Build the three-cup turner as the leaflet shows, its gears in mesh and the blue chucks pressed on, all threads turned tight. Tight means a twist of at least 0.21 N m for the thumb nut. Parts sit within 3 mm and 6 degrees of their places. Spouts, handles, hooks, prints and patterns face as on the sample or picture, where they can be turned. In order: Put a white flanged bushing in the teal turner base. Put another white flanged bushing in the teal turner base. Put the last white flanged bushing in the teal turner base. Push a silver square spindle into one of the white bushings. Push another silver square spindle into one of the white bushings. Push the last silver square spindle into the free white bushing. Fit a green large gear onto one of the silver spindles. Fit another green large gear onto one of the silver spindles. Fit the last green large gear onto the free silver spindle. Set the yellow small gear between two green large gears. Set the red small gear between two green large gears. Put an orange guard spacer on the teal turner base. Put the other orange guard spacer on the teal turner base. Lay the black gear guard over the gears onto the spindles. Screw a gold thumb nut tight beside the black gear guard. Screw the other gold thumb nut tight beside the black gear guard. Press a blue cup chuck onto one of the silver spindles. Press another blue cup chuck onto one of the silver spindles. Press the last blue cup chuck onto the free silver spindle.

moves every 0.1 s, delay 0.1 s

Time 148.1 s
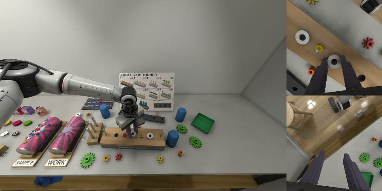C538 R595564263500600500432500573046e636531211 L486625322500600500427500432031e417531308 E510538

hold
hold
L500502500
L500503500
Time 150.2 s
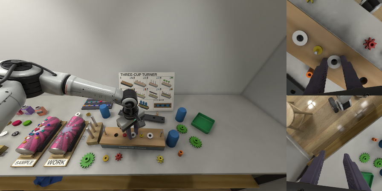C538 R595563264500600500432500573046e636530211 L486628322499600500427499432043e419531308 E510538

hold
L500498501
L500490500
L500479501500500500504
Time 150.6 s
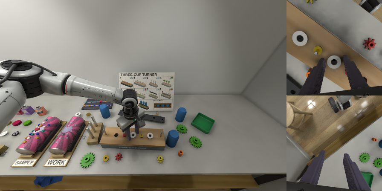C538 R595563264500600500432500573046e636531211 L486627322499600500427499432045e419531308 E510538

L499467501501501500500
L497459503501502500500
L491465513501503501500e492482494
L484478524501503501500e492488495
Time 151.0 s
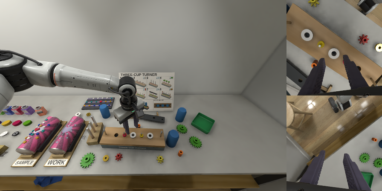C538 R595564264500600500432500573046e636531211 L485612324499600501425500434049e416525306 E510538

L477490535501503501500
L473498541501504502500
L471501543501504502500
L471500543502504501500
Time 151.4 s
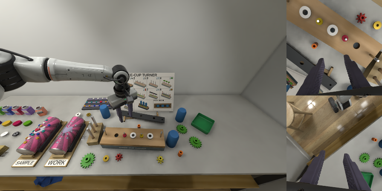C538 R595564264500600500432500573046e636531211 L475608339497600503422499438049e412523304 E510538

L470500541502504501500
L468500539502503502500
L466500536503503502500
L463500532503504501500
